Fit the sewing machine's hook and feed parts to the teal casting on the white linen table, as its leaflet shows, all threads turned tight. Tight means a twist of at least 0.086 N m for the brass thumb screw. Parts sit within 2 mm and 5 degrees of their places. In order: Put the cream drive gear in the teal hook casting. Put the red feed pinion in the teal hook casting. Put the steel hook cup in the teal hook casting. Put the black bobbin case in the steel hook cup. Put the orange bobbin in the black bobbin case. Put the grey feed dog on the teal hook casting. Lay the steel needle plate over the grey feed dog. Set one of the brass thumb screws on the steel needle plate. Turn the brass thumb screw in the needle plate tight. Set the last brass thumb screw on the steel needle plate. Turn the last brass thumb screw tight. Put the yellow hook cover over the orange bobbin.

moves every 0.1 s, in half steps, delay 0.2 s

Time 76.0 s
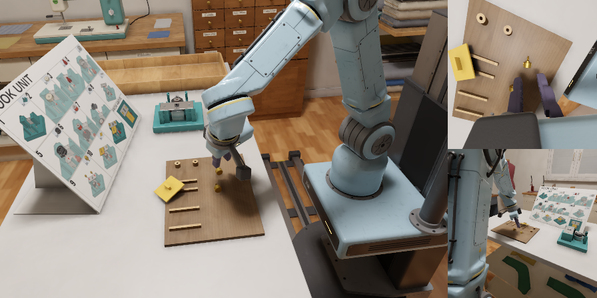C535 R488618407486593534584493554023e554533429

R498510506500514508500
R500506502500504502500
hold
hold
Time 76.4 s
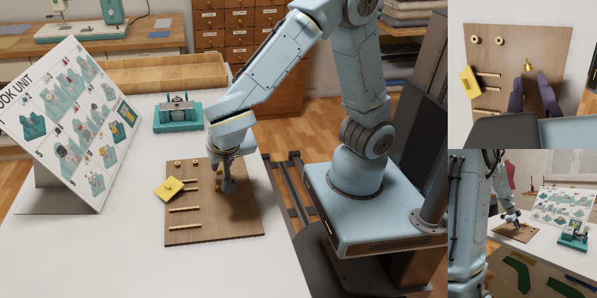C535 R487621408485591539593500536023e554533428

hold
R500508504
R498518510
R498524512
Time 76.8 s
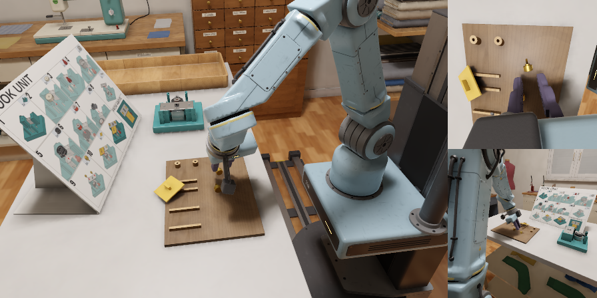C535 R487622408485591539593500536023e553533428

R498524510
R496520508
R496518508500500500489e488504504
R498510506e490502506
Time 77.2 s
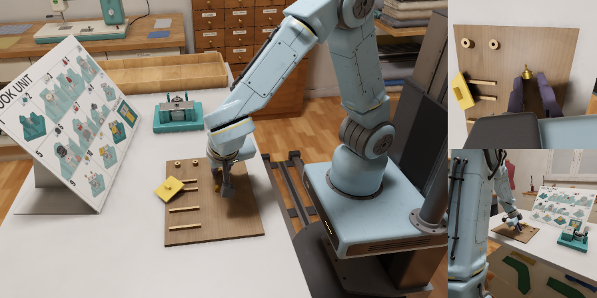C535 R487627410485591539593500536023e551534427

hold
hold
R500498498
R500486500500500500495
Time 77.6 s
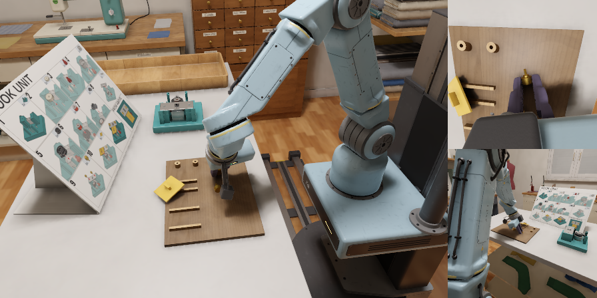C535 R486628411485591539593500536015e550534428

R500472500498502502500
R498452504488510512500
R496436508475518523500
R493430522465524529500
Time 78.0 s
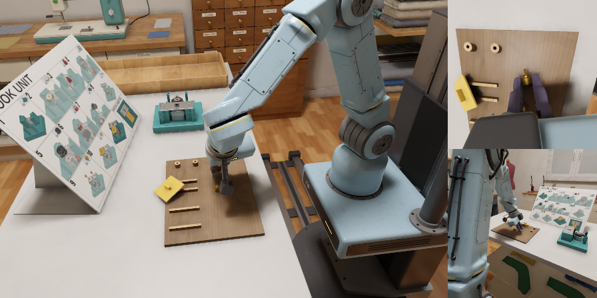C535 R486622411482592536594505533015e554532430

R487432534461528529500
R483442550459528529500
R480456563457528527500
R478472571457528525500
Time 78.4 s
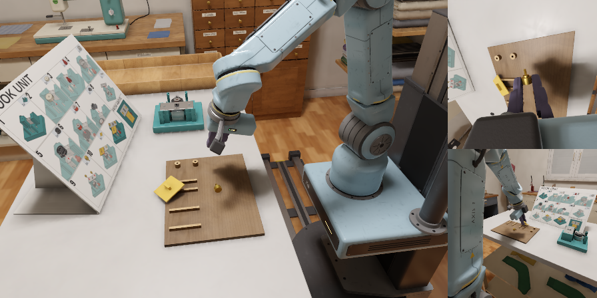C535 R483608418467593515594532508015e570526440

R478484571457526521500
R480492563460522517500
R481496553466518515500
R483498546468516513500
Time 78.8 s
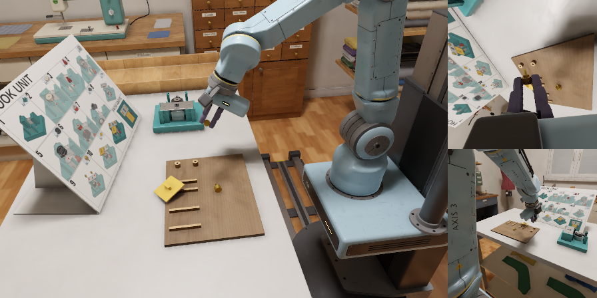C535 R479603434453588493586545477015e577525446

R485500548468516511500
R483500548468516511500
R483500548468514509500
R483500550464514509500
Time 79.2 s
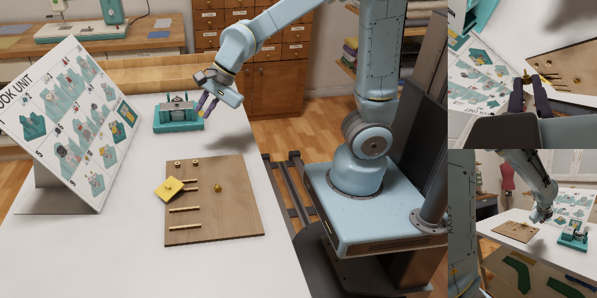C535 R475603445443580480578544455015e577525448

R480500559456516509500e475506531
R478498567452518511500e465510541
R472498581442520512500
R472502581442518510500
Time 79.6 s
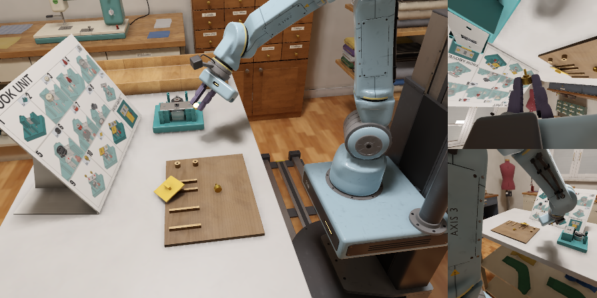C535 R471603457435568465569532435015e572526454

R476510569448514507500
R480516561454510505500
R487518536470506505500
R494518512484504502500
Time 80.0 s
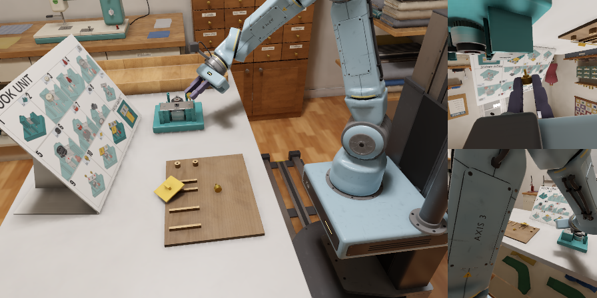C535 R466605473427547450559506419015e560531466

R500512502
hold
R500502500498500500500
hold
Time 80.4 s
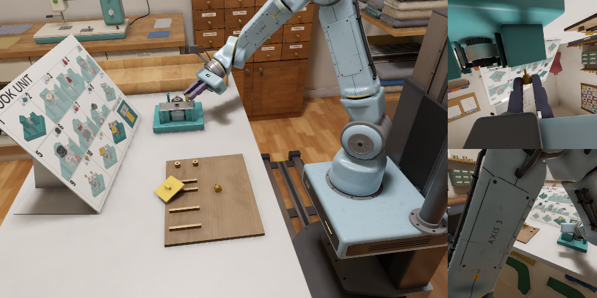C535 R465608475425542448557501418015e557532469

hold
hold
R502502498
R504506496500500498500
R502510498
